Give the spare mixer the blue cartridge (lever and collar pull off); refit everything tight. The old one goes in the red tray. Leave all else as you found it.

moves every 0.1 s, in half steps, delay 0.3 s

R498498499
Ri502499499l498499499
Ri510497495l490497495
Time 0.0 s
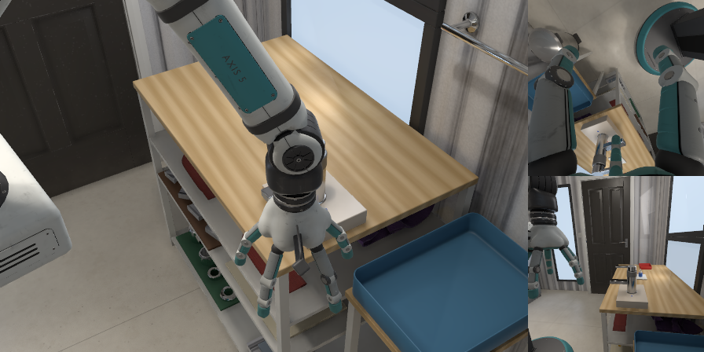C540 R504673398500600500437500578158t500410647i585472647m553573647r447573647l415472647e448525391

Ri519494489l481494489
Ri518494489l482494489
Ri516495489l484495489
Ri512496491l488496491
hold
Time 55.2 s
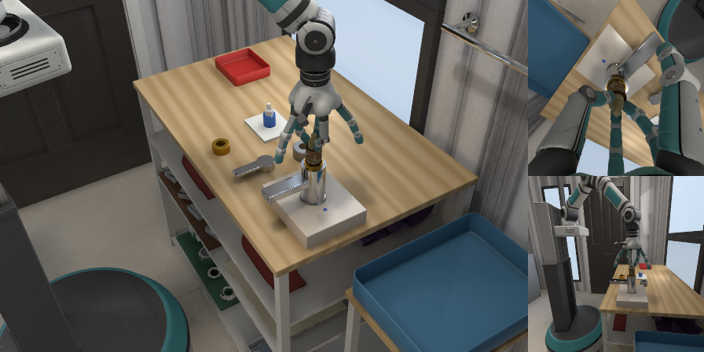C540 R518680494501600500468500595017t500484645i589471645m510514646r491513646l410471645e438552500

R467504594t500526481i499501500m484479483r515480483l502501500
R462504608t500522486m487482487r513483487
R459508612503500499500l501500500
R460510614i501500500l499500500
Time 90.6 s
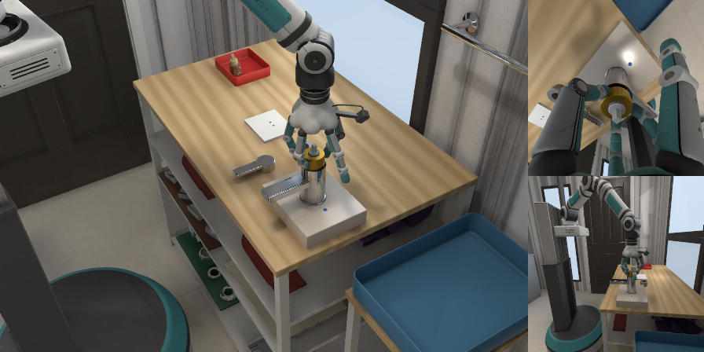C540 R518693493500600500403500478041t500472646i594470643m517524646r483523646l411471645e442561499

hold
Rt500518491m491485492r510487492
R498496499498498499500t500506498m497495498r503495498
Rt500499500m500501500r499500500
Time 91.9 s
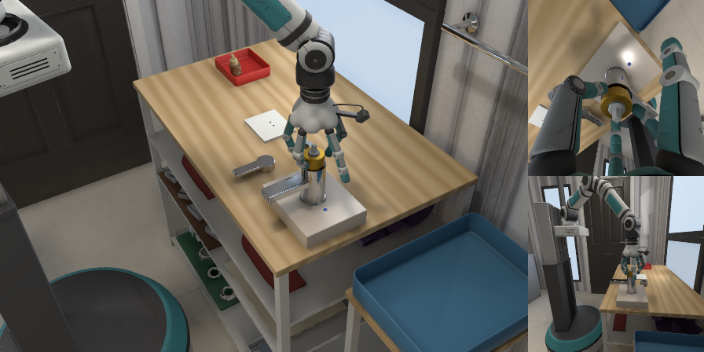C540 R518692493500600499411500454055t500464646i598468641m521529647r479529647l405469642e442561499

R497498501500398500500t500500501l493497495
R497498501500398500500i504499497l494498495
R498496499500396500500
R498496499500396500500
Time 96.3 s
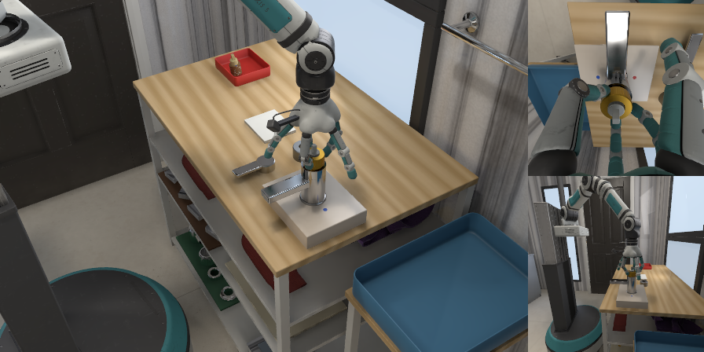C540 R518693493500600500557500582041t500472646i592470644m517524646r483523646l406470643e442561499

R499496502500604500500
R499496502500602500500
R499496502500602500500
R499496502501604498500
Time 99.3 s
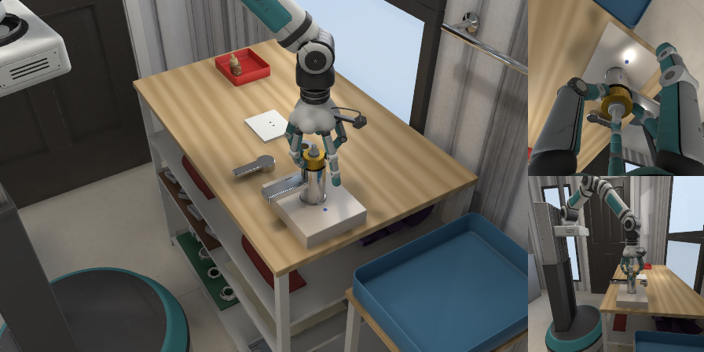C540 R518693493500600500401500486045t500470646i589471645m519526646r482525646l411471645e442561499

R497498501500406500500t500496500i513496492m501502500l483494489
R497498501500398500500i513496491l486495490
R497498501500398500500i511496492l490497492
R497498501500398500500i508497493l494498495
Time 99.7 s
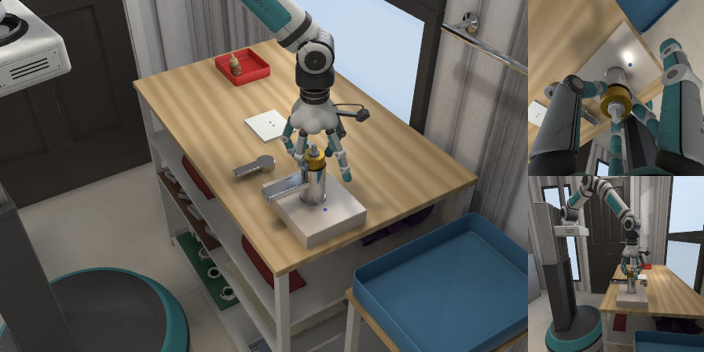C540 R518693493500600500416500446057t500464646i598468640m522530647r479529646l401468640e442561499

R497498501500396500500
R498498499500396500500i503499497
R498496499500398500500
R497496501500398500500
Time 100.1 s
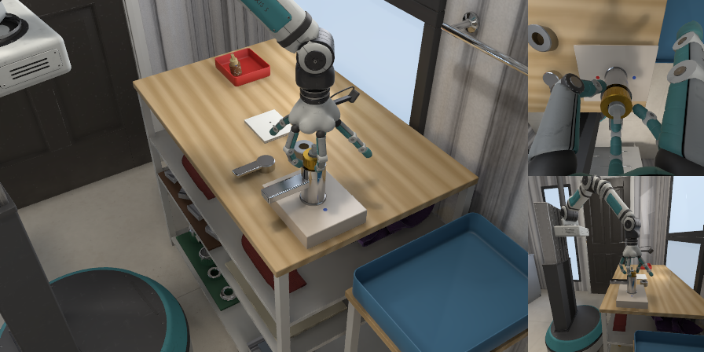C540 R518693493500600500478500402058t500463646i610464631m522530646r478530646l388464630e442561499

R497498501500396500500
R497498501500396500500
R497498501500398500500
R497498501500398500500
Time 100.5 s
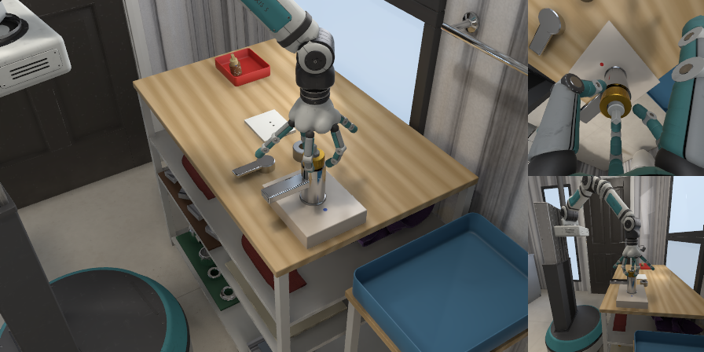C540 R518693493500600500561500421058t500463646i613463629m522530646r478530646l388464629e442561499

R497498501500396500500
R497496501500406500500t500502500m499498500r501498500
R497496501500428500500t500505500m497495500r503495500
R497498501500454500500t500508500m495493500r505493500
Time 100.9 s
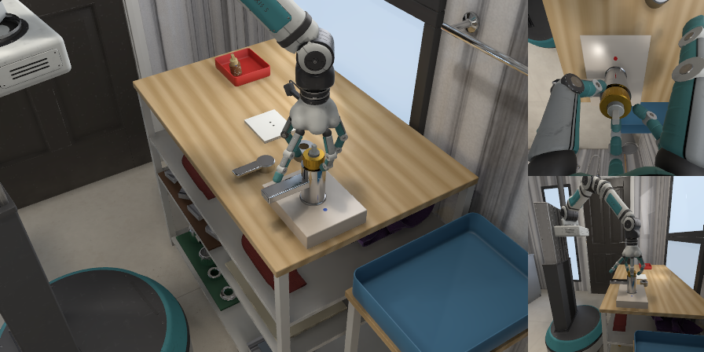C540 R518693493500600500597500477058t500463646i613463629m522530646r478530646l388464629e442561499

R498498499500478500500t500510500m494492500r506492500
Rt500507498i499500501m496495498r504495498l501500501
R497498501t500519490i495502504m490486492r510486492l504501504
R497498501498510499500t500531479i494502505m483477483r517477483l506502505
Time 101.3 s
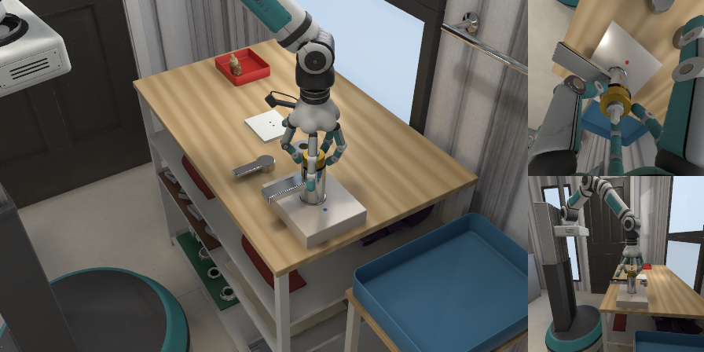C540 R518693493500600500597500524046t500469646i613463629m518525647r481525647l388464629e442561499

R497498501498530499500t500533477i494502505m481475481r519474481l506502505
R497496501500554500500t500534477i494502505m480474480r519473481l506502505
R498496499500576500500i494502505l506502505
R498496499500590500500t500533478i494502504l506502505
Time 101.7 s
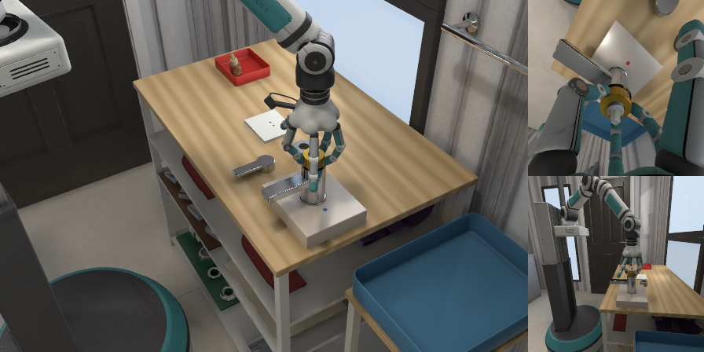C540 R518693493500600500598500520040t500472645i608465633m517522646r483523646l392465634e442561499

R497496501501594498500i494502504l506502504
R497496501501596498500i494502504l503501502
R497496501500596500500i493502504m479474481
R497496501500594500500i493502504l502501501
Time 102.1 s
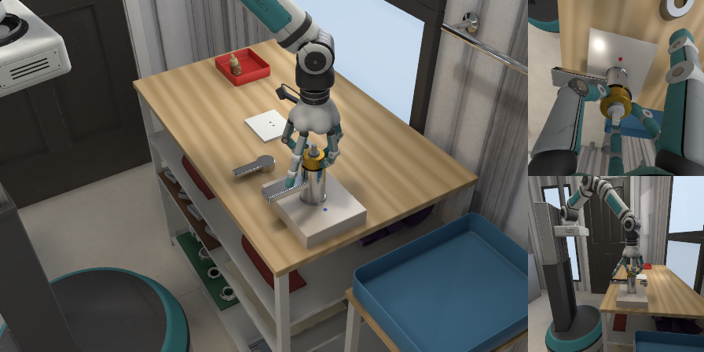C540 R518693493500600500592500462040t500473645i601467638m517522646r483523646l398467639e442561499

R497496501500594500500i494502503r520473481
R497496501500590500500i495502503l503501502
R497496501500580500500m479474480l504501502
R497496501501570498500
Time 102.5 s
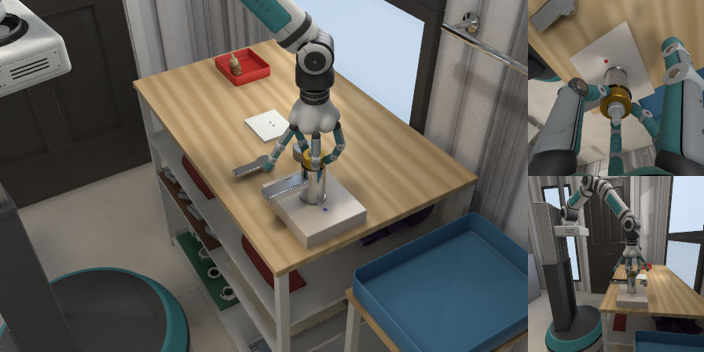C540 R518693493500600500545500411040t500473645i593470643m517523646r483523646l402468641e442561499

R497496501501560498500
R497496501500552500500m477475480r518472481l502501501
R498496499500546500500
R500496500500542500500m475476480r516472481l503501501
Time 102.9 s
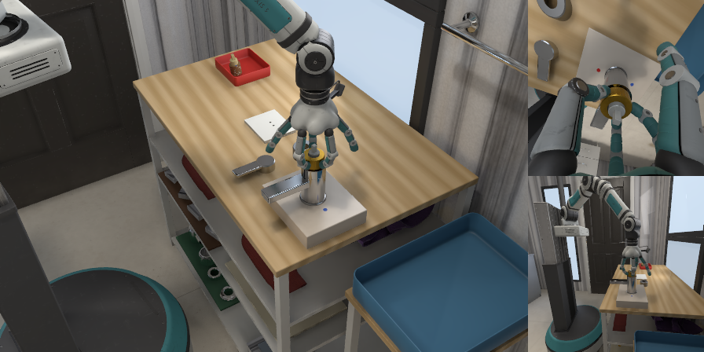C540 R518693493500600500489500401040t500473645i590471645m519522646r485524646l406470643e442561499

R500496500501538498500
R498496499501536498500
R498494499500532500500m472477479r514470481l501500501
R500496500500526500500
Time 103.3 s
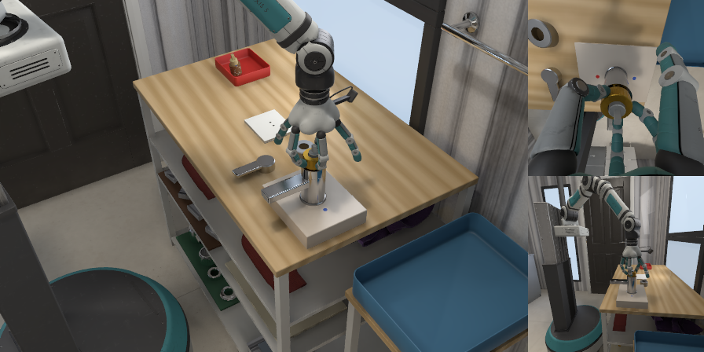C540 R517693493500600500455500411040t500473645i589471645m521521646r487525645l410471645e442561499

R501496498501516498500m470478479r510470482
hold
Rt501533478m469478478r509469482l500500499
R501496498500504500500
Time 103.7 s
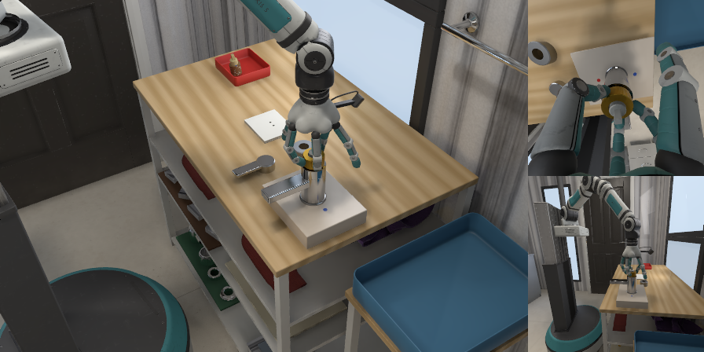C540 R517693493500600500441500419041t500473645i589471645m522521646r489526645l410471645e442561499

hold
Rt501533478m469479478r508468482
R498498499500500500500
Rt501533478m469479478l501500501
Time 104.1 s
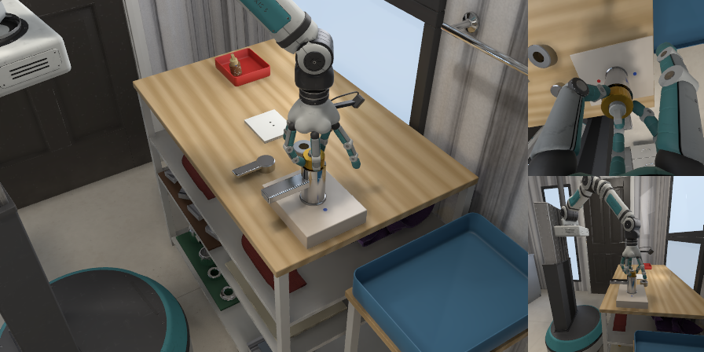C540 R517693493500600500441500420041t500473645i589471645m521521646r488526645l411471645e442561499

Rt501533478r508468481
Rt501533478
R497498501500500500500t502533478
Rt502533478r508467481
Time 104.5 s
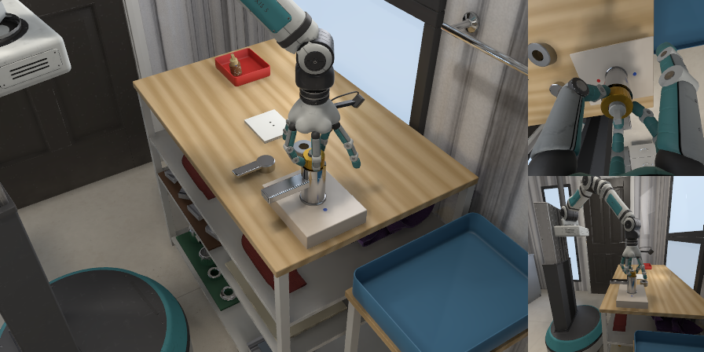C540 R517693493500600499442499418040t500473645i589471645m519522646r487525645l410471645e442562499

Rt502533478
Rt502533478
Rt501527484m478479483r509473485
R498496499500508500500t501511495m490492495r504490496
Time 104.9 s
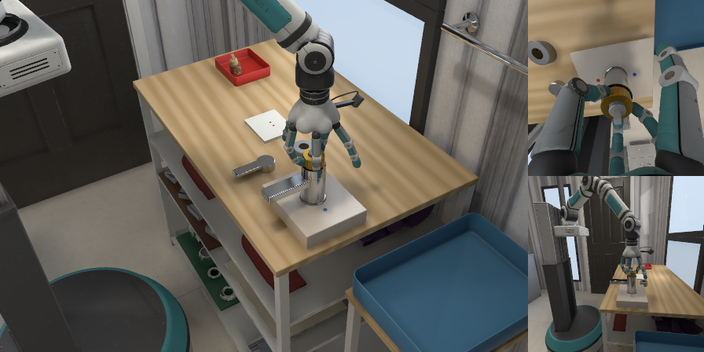C540 R517693493500600499444499417040t500473645i589471645m518523646r486524646l411471645e442561499

R499494497501512498500t500499500m500500501r500501500
R501494498501510498500m500501500
Rr499500500
R497498501500504500500t500500499m500501499r499499499
Rt500498499m501502499r498500499
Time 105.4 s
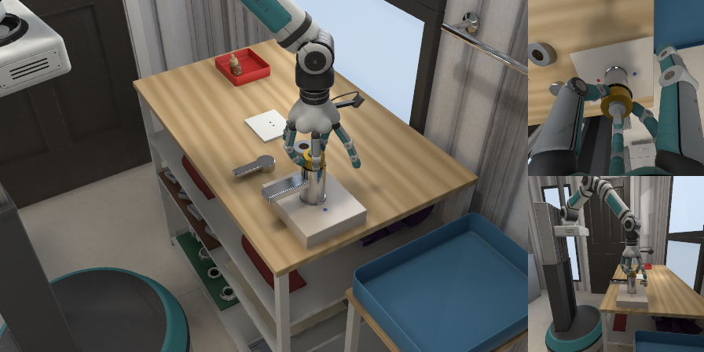C540 R518693493500600500441500419044t500470646i589471645m520523647r486527646l411471645e442561499

Rt500496500m502504500r497501500
R497496501t500497500m501503500r497502500
Ri504499498m501503500l496499498
Rt500499501i513496492r497501500l487496492
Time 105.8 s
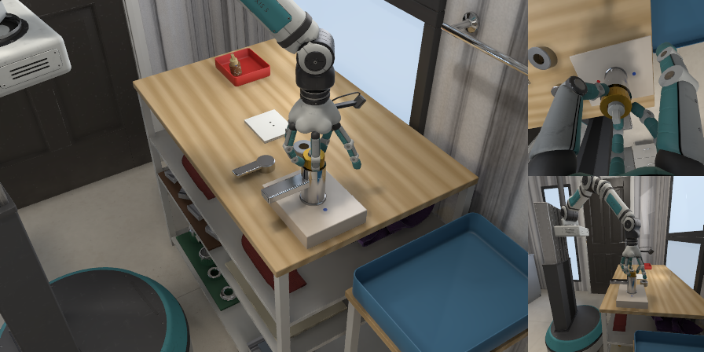C540 R518693493500600500439500421047t500469645i589471645m520525646r484528646l411471645e442561499

Rt500499501i516495490l482494489
Rt500498501i517494488l484495490
Rr498500501l488496491
Ri507497494
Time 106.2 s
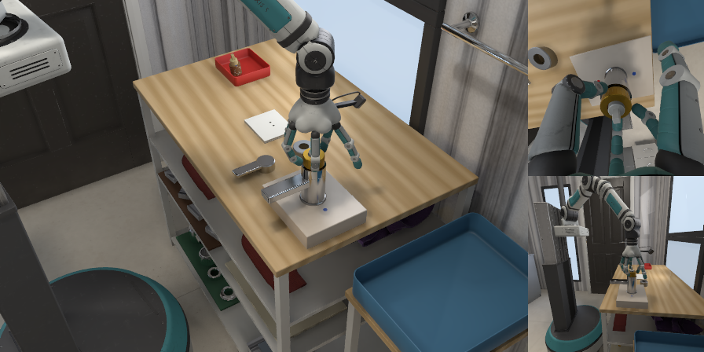C540 R518693493500600500439500421053t500466646i596469641m521528646r481529646l404469641e442561499

R497496501t500498500i504499496m501502500r498501500l496499496
R497480501t500495500m503504500r497503500
R497460501t500498500m501502500r499501500l497499497
R497440501t500496500m502504500r498503500l497499498
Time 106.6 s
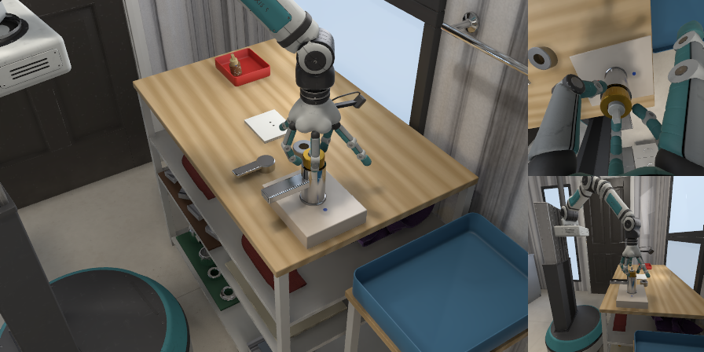C540 R518693493500600500439500421055t500464646i610464631m521528646r479529647l390464632e442561499

R496428502500498500500t500494500m503505500r496505500
R496432512500492500500t500493500m504506500r496506500l498499498
R497448525500486500500
R496470548500480500500
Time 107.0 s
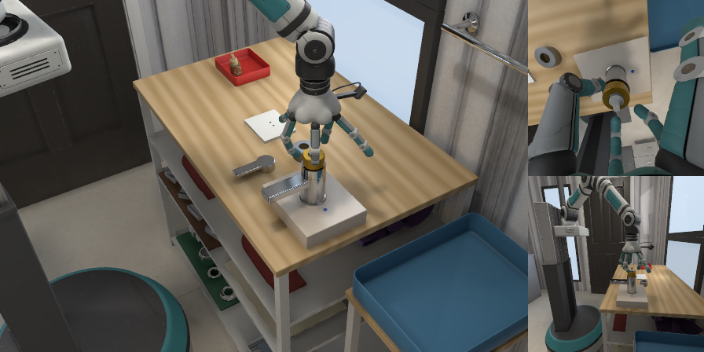C540 R518681493500600500439500421065t500459646i612464629m524533646r476533647l389464631e439553499

R494490569500474500500r499501500
R493514588500470500500
R493534598500466500500
R494552600500462500500
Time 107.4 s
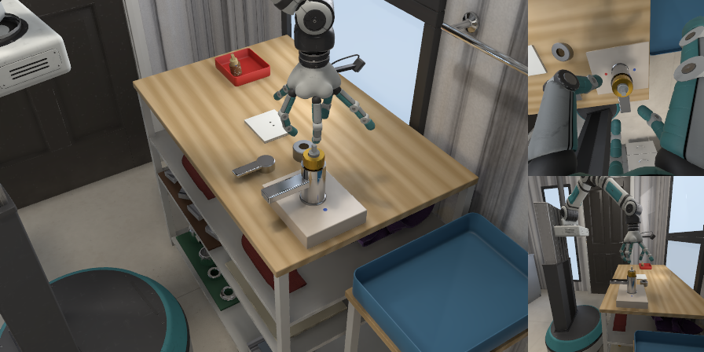C540 R517674501501600500449500414075t500454646i612464629m527537646r473537647l387463629e436549504

R495562596500462500500
R493574588500464500500
R493580580500464500500
R494584569502466501500
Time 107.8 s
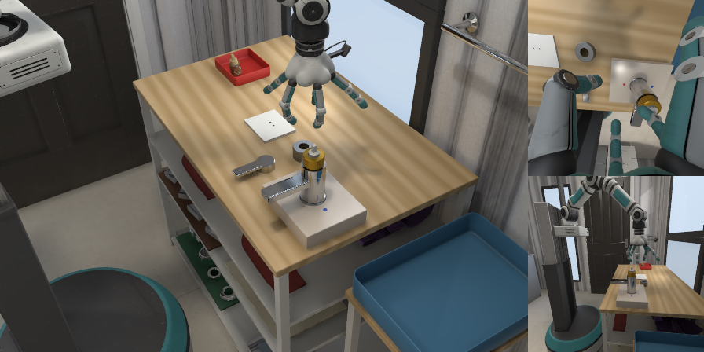C540 R516683522500600499474500403076t500454646i612464629m527537646r473537647l387463629e439556515

R495586557503470499500
R495582543501476498500
R495572528501480498500
R499558516501488498500
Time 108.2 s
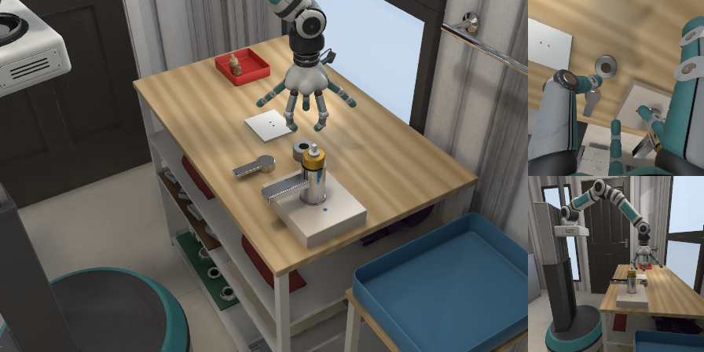C540 R516701539499600499500499400076t500454646i612464629m527537646r473537647l387463629e444571524

R498546506501496498500
R497526501
R498506499
hold
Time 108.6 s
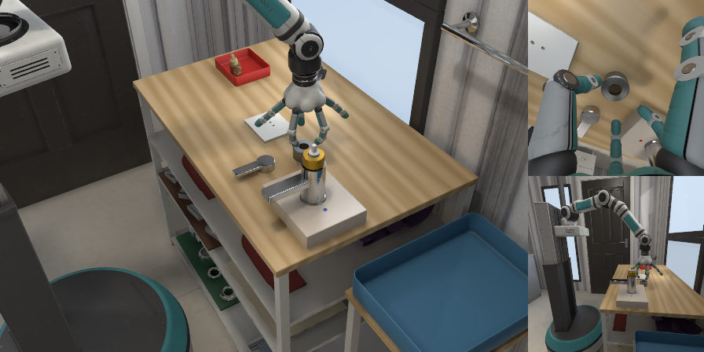C540 R515717544500600500513500401076t500454646i612464629m527537646r473537647l387463629e445582527

hold
R498518499
R496538499t500501500m499499500r501499500
R496544499t500505500m497496500r503496500
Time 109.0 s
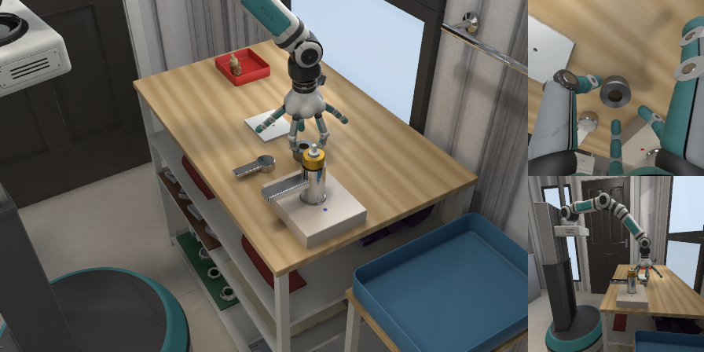C540 R515719545500600500513500401076t500454646i612464629m527537646r473537647l387463629e446583527

R498534499t500508500m495494500r505493500
R498518499t500510500m494492500r506491500
Rt500511500m494491500r506491500
Rt500509497i499500501m496494498r505493497l501501501
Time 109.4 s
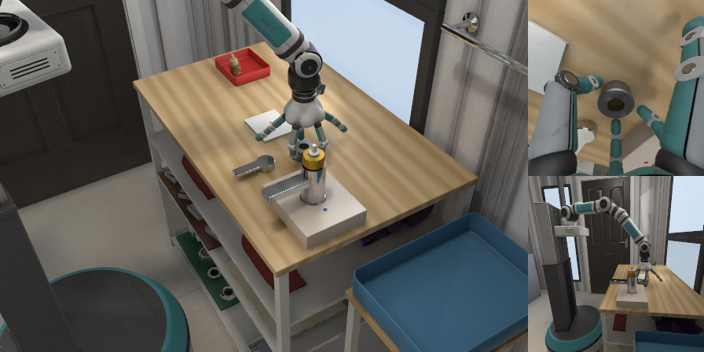C540 R515727545500600500512500401067t500459646i612464629m525534646r475534647l387463629e446591527

Rt500521491i497501503m489485493r512484492l503501503
Rt500532481i495501504m483477486r518475484l506502505
Rt500534479i494502505m482475484r519473482l506502505
Rt500535479i494502505m481474484r520471482l506502505
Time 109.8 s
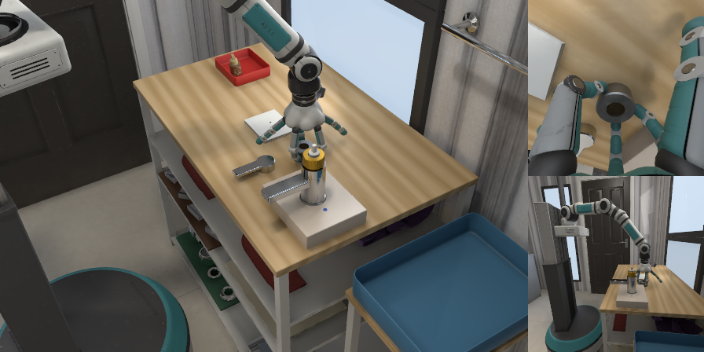C540 R515728545500600500512500401052t500466646i611464630m520528646r480528646l389464631e446592527

Rt500534479i494502505l506502505
R498494499i494502504l506502505
R498480499i494502504m481474483l506502504
R499460497500498500500i494502504l503501502
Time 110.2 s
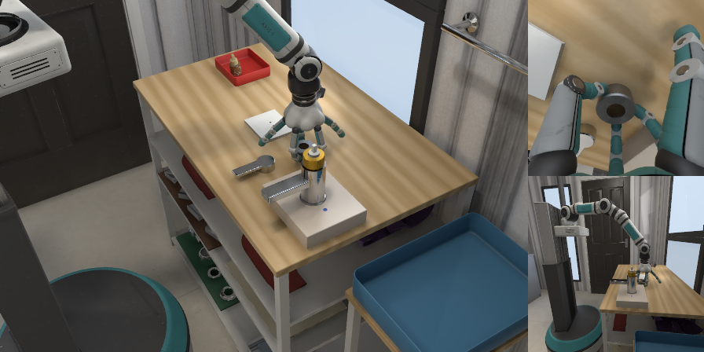C540 R515728545500600500512500401050t500468645i604466637m519527645r480528646l396466637e446592527

R498436492500494500500i493502504
R498420482500492500500i493502504l503501502
R499408466500490500500i493502504r519471481
R501402452500488500500
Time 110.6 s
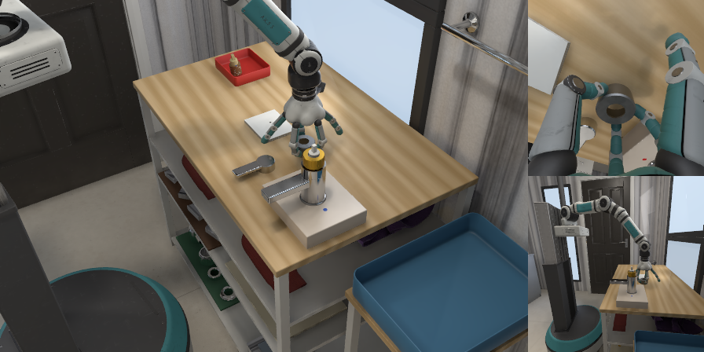C540 R515720544500600500514500401050t500468645i597468641m519527645r480528646l401468640e446584527

R502404438500486500500i496501502
R501410428499484502500
R502416419499484502500
R505422416499484502500
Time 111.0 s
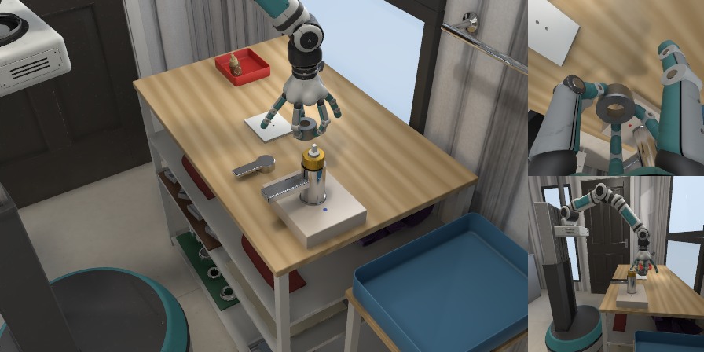C540 R516700534501600500523500403050t500468645i591470644m519527645r480528646l403469642e443566520

R503430412499484502500
R504438410500484500500
R501450413500486500500
R501462421500488500500
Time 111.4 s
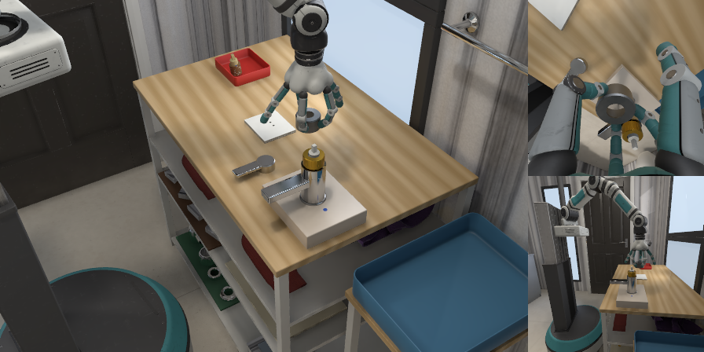C540 R517683516500600500535500406050t500468645i589471645m519527645r480528646l404469642e439554511

R502478433500490500500
R503492446498492499500
R499510466
R498520482499498502500
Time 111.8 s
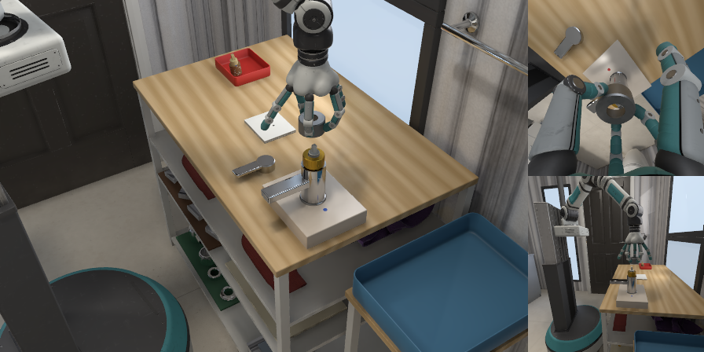C540 R517675498500600501544500410050t500468645i589471645m519527645r480528646l404469642e437550502

R497514493
hold
hold
hold
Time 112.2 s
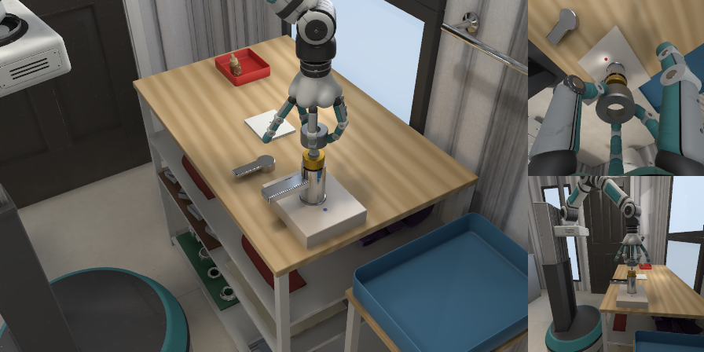C540 R518678493500600500546500411050t500468645i589471645m519527645r480528646l404469642e438552499

R497498501
hold
hold
R497498501
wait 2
R497512501
R497526501t500533480m480475483r519470481
R497532501
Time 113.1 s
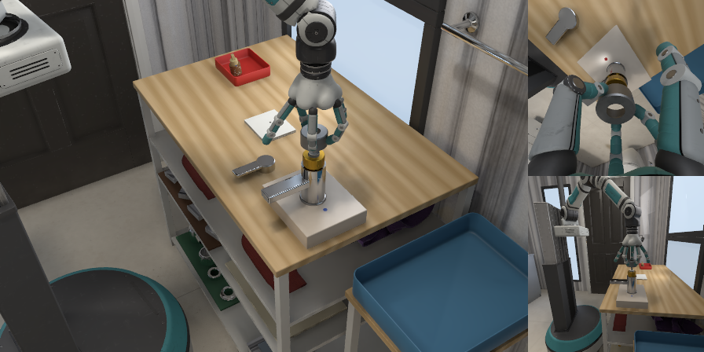C540 R518679493500600500546500411050t500468645i589471645m519527645r480528646l404469642e438552499

R497530501
R497530501
R497530501
R497524501m482474484r521471481
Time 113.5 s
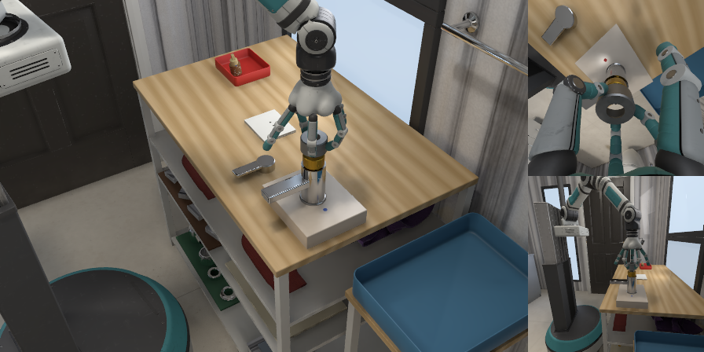C540 R518684493500600500546500411050t500468645i589471645m518527645r479528646l404469642e440556499

R497516501
R497512501
R497510501
R497510501
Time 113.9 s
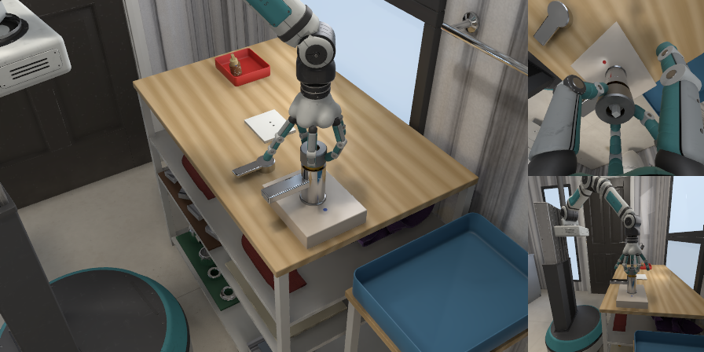C540 R518691493500600500546500411050t500468645i589471645m518527645r479527646l404469642e442560499

R497510501
R496514499
R496520499
R496524499
